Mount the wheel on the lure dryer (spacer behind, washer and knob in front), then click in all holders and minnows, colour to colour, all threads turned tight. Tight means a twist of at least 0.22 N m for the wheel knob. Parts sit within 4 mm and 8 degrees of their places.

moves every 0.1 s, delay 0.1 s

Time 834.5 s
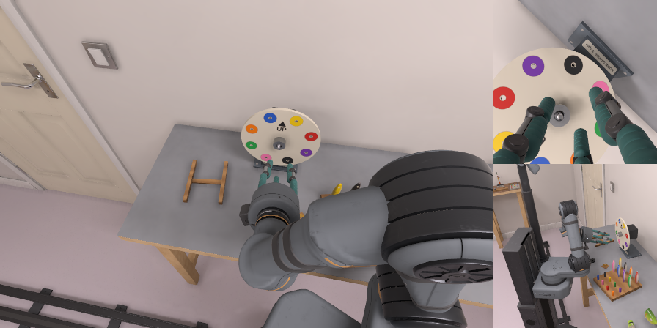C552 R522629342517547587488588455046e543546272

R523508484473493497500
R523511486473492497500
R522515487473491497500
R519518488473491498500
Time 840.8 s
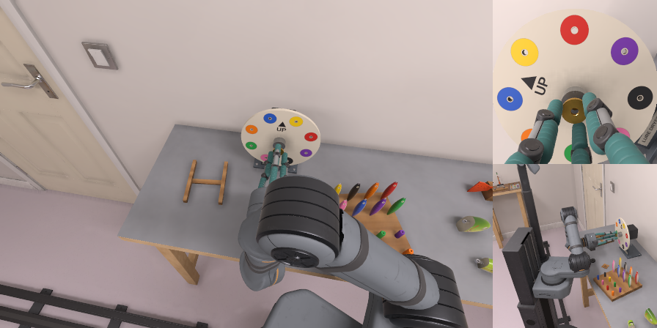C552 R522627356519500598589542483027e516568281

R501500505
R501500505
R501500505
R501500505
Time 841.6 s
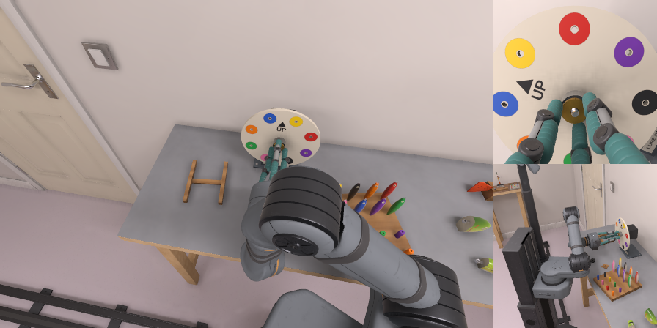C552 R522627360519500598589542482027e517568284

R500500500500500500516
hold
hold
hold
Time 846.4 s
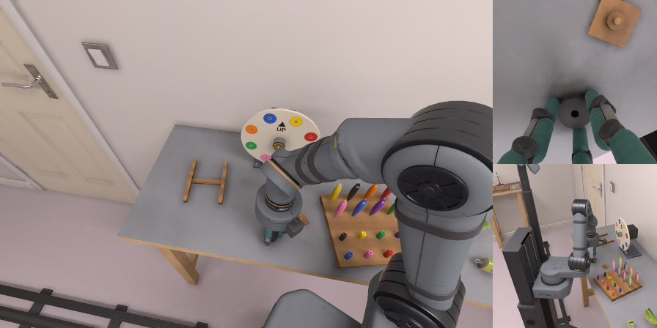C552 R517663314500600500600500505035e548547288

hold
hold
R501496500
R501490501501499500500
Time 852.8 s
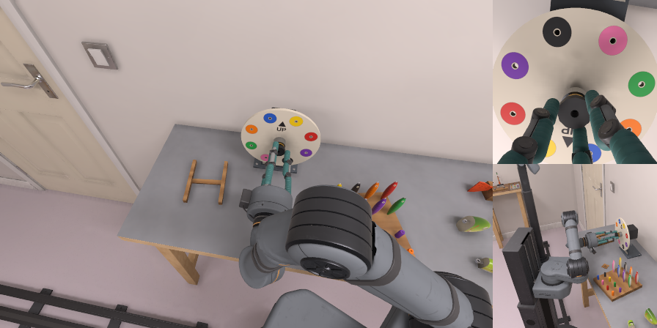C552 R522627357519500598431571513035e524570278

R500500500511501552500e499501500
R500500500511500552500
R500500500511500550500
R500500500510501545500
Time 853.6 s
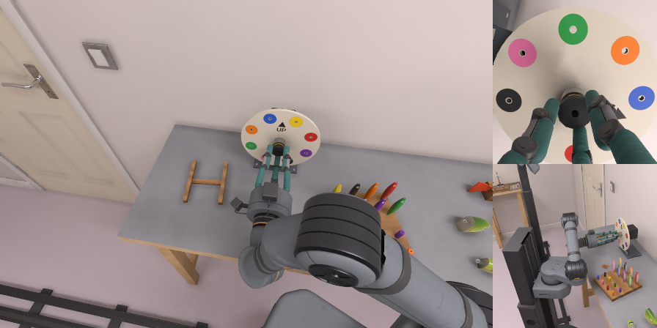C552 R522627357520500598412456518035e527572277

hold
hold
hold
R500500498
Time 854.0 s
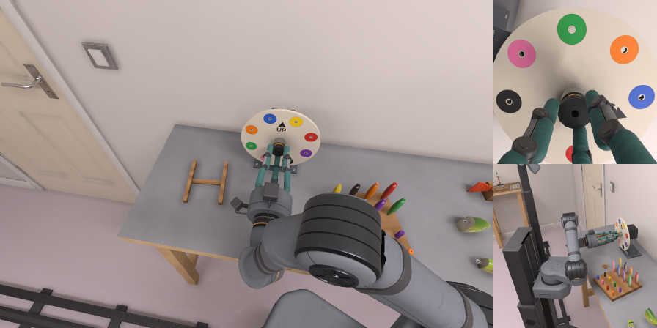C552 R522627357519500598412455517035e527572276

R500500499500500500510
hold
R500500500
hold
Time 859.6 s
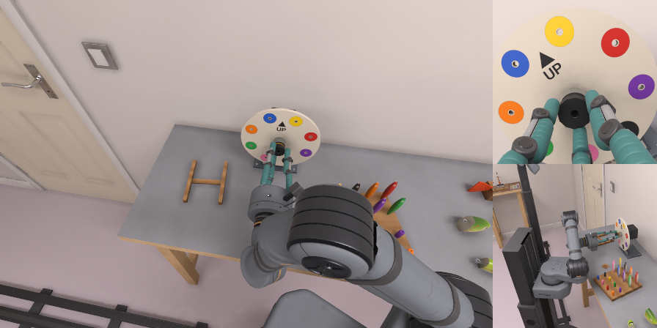C552 R522627357518501598598495482035e525570279

R500500500510501552500e497501501
R500500500510501552500
R500500500510502552500e499500500
R500500500510501552500e498500501
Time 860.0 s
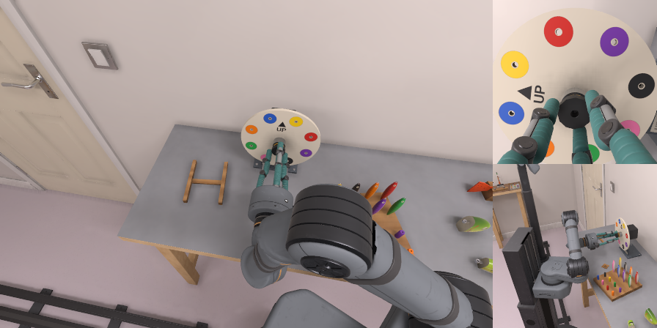C552 R522627357518501598572568486035e525570279

R500500500510501552500
R500500500510502552500e499500500
R500500500510501552500e497501501
R500500500510501552500e497500501
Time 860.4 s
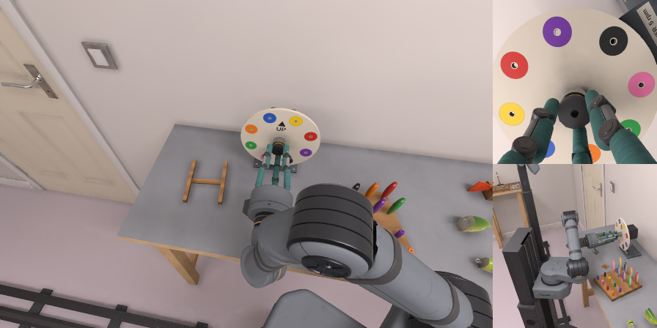C552 R522626357518501598502600499035e525570279

R500500500510502552500e497501501
R500500500510502552500
R500500500510501552500e499502500
R500500500510501552500
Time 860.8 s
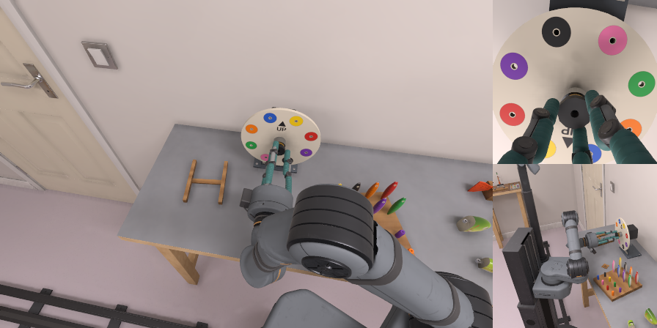C552 R522626357519501598431571513035e525570279

R500500500510501552500e497501501
R500500500510501552500
R500500500510501551500
R500500499509501545500
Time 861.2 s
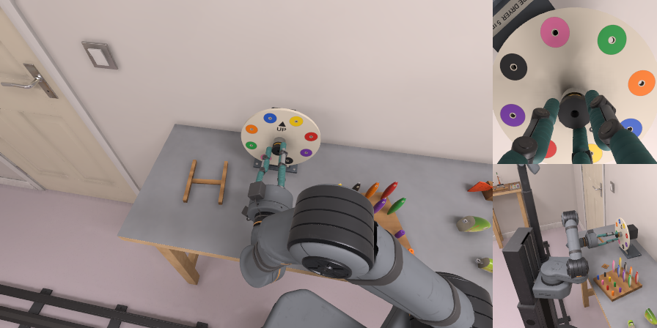C552 R522626357519501598402499519035e525570278

R500500499507501537510
R500500499505501521500
R500500499502501507500
hold
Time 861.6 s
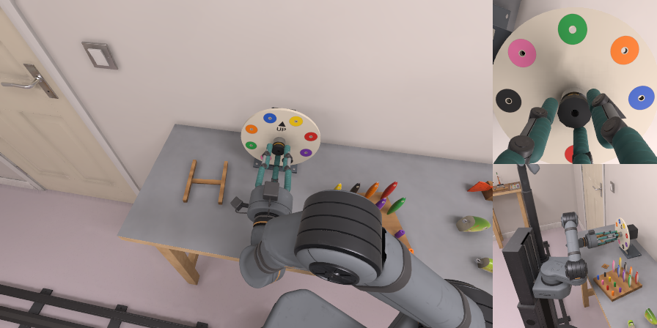C552 R522626357519500598412455517043e527571277

R500500501500500497500
R500500501497500484500
R500500500494500470500
R500500500492500459500
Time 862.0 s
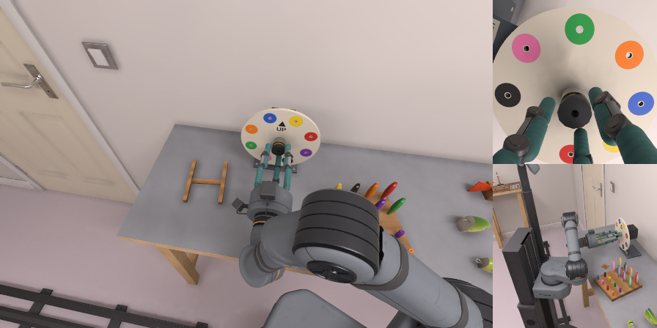C552 R522626357519501598406470519045e527571278

R501500500491500451500
R500500500490500448500
R500500500490500448500
R500500500490500449500
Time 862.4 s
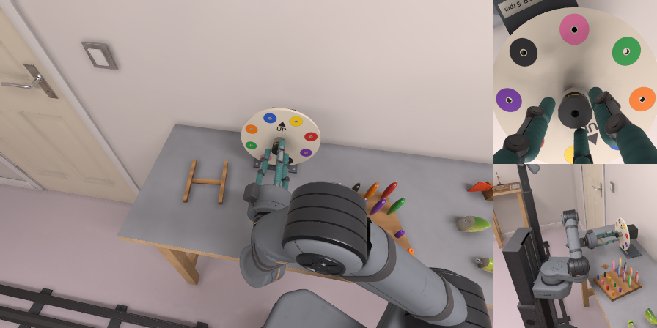C552 R522626357519501598411543517045e523569279

R500500500490500449500
R500500500491500448500
R500500500491500448500
R500500500490500448500
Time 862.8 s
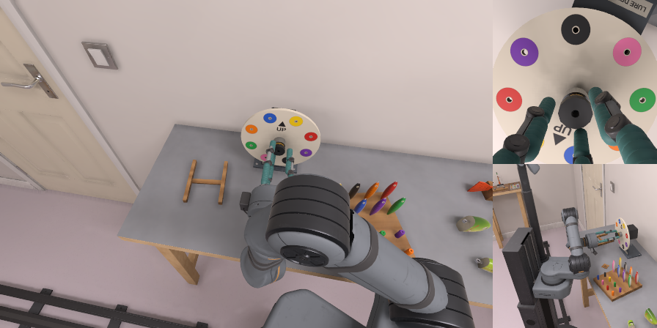C552 R522626357519500598468595506045e518568281

R500500500490500448500e493500502
R500500500490500448500e500501500
R500500500490500449500e500502500
R500500500490500449500e500500500
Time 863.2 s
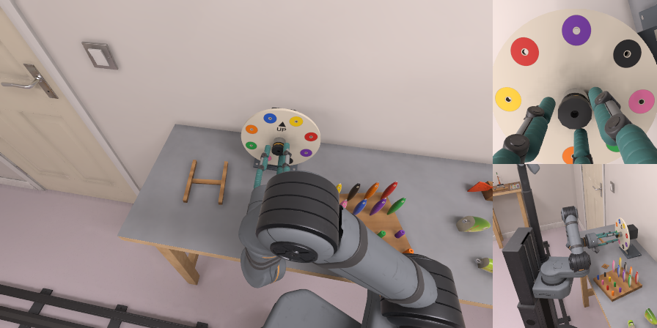C552 R522627357519501598545589491045e515568282

R499500500491500448500e499500500
R500500500491500448500e500501500
R500500500490500448500e500499500
R500500500490500448500e500500500
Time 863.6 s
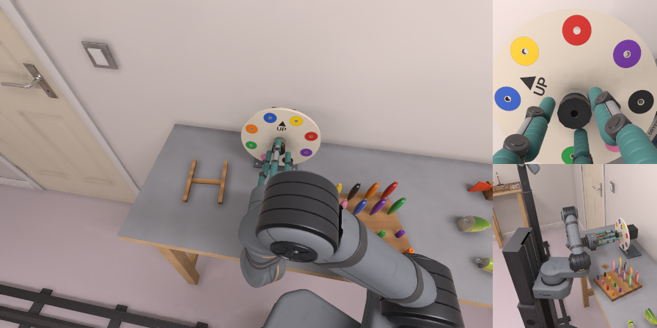C552 R522626357519500598594530481045e515568282

R500500500490500448500e500500500
R500500500490500448500e500500500
R500500500490499448500e500501500
R500500500491499448500e500500500
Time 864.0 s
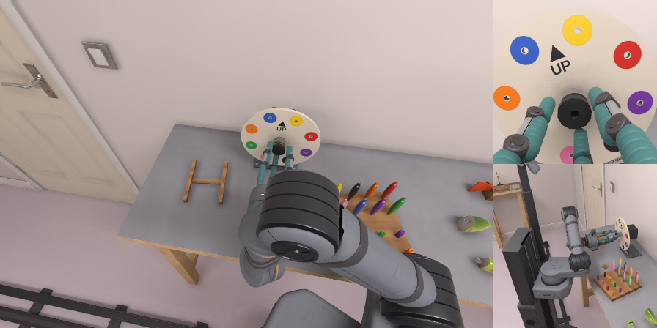C552 R522626357519501598586452483045e516567282

R500500500491500448500e499502500
R500500500490500448500e500501500
R500500500490500448500e500500500
R500500500490500448500e500500500
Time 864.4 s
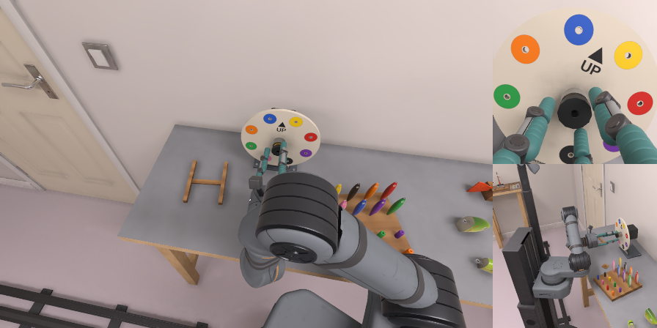C552 R522627357519501598526404495045e515568282

R500500500490500450500e500500500
R500500500492500456500
R500500500494499465460
R500500500496499479460
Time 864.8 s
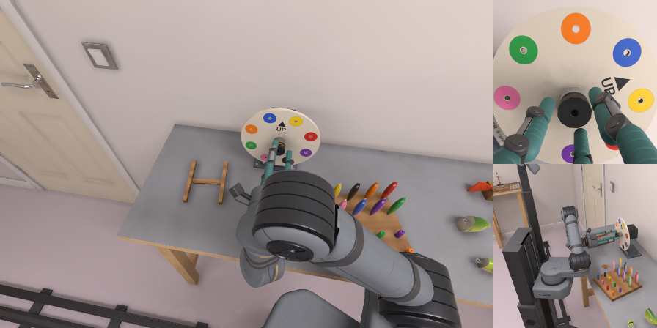C552 R522627357519500598458410508045e514568283

R500499500498500492460
R500500500499501498461
R500500500
R500500500500500500500
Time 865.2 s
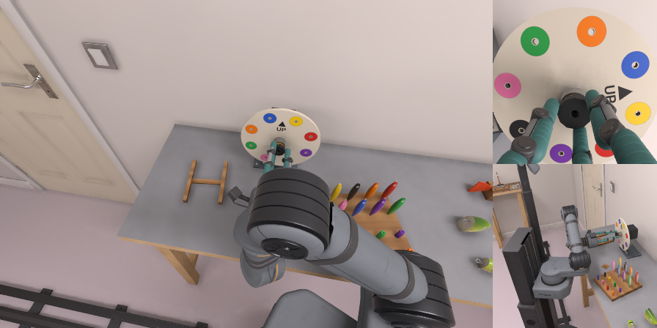C552 R522626357519501598446417511036e513567283

hold
hold
hold
R500500500503500515500
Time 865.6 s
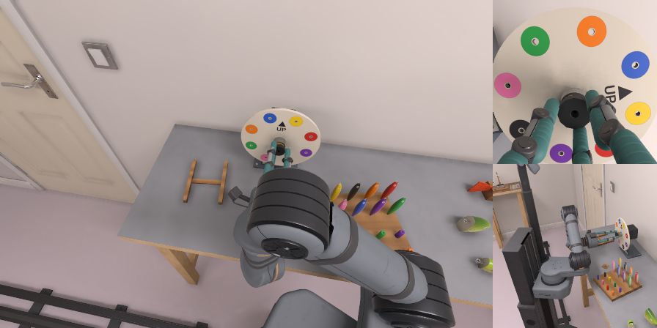C552 R522626357519501598446417511035e513567283

R500500500506500532500
R500500500509500543500
R500500500510500548500e513503496
R500500500510501551500
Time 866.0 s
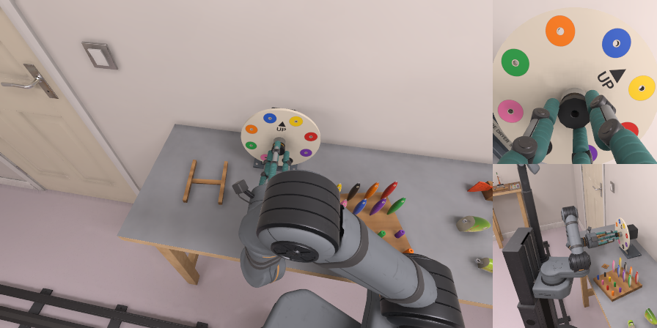C552 R522626357519501598493400502035e516567282

R500500500510501552500
R500500500511501552500
R500500500511501552500
R500500500510501552500e510506495
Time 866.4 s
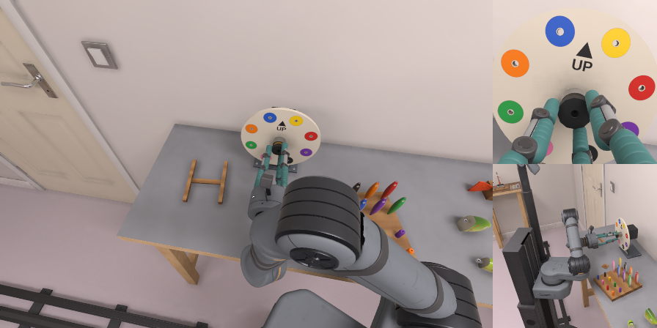C552 R522626357519501598565425488035e521568280

R500500500510501551500
R500500500510501552500e502502499
R500500500510501552500e498500501
R500500500510501551500
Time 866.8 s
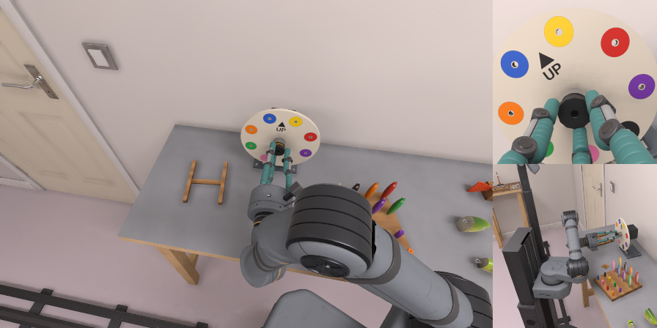C552 R522627358518501598598496482035e525570279

R500500500510501552500e499503500
R500500500510501552500
R500500500510502552500e497500501
R500500500510502552500e495501502
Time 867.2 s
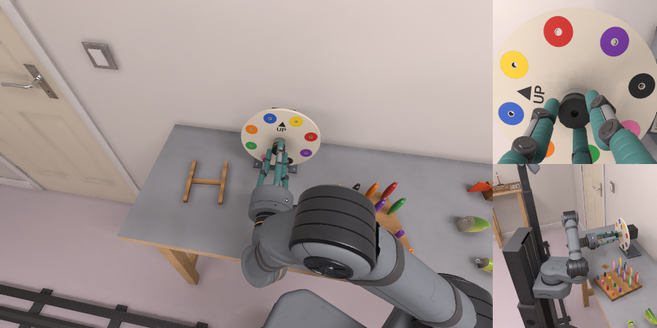C552 R522627357518501598572568486035e526570279

R500500500510502552500
R500500500510502552500e497501501
R500500500510501552500
R500500500510501552500e497500501
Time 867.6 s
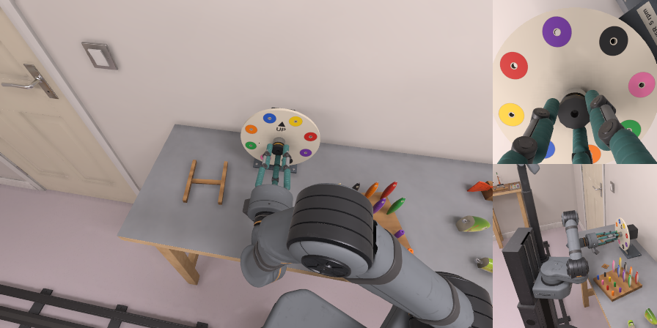C552 R522627358518501598502600499035e525570279

R500500500510502552500
R500500500510502552500e498502500
R500500500510501552500e498499501
R500500500510501552500
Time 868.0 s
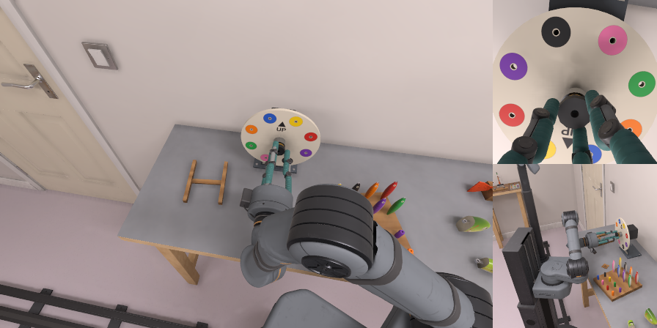C552 R522627358518501598431571512035e525570279

R500500500510501552500e499502500
R500500500510501552500
R500500500510501551500
R500500499509501545500
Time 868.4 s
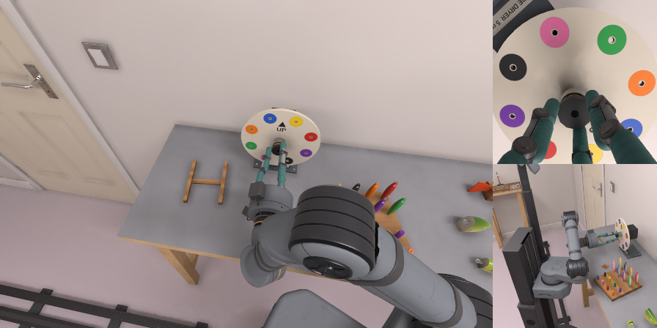C552 R522627358519501598402499519035e526570278

R500500499507501537510
R500500499505501521500
R500500500502501507500
hold
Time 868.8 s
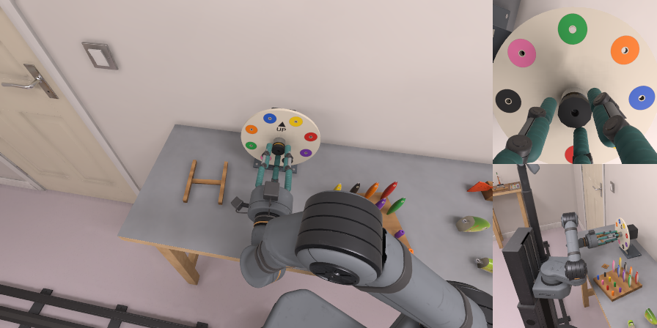C552 R522627357519500598412455517045e527571277

R500500500499500497500
R500500499497500484500
R500500500495500470500
R500500501492500458500
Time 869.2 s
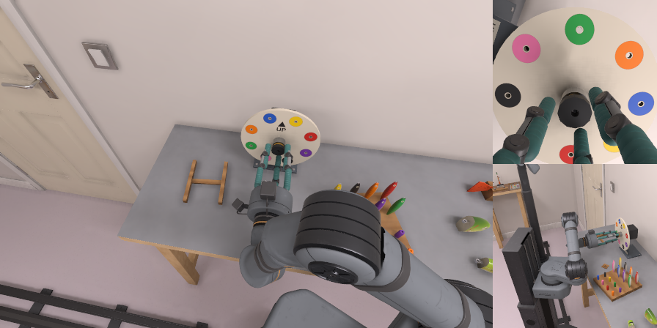C552 R522627357519500598406470518045e527571278

R500500500491500451500
R500500500490500449500
R500500500490500448500
R501500500490500448500
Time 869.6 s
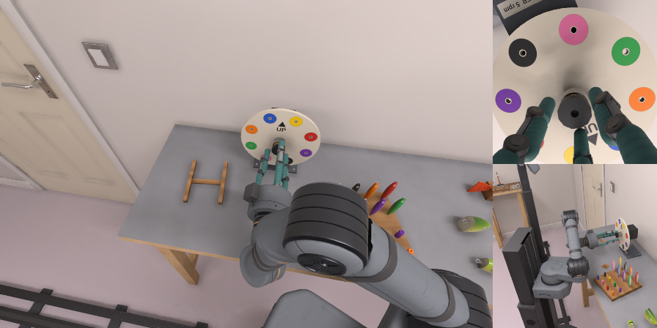C552 R522627358519501598411543517045e524570279

R501500500491500449500
R500500500491500449500
R499500500490500448500
R500500500490501448500
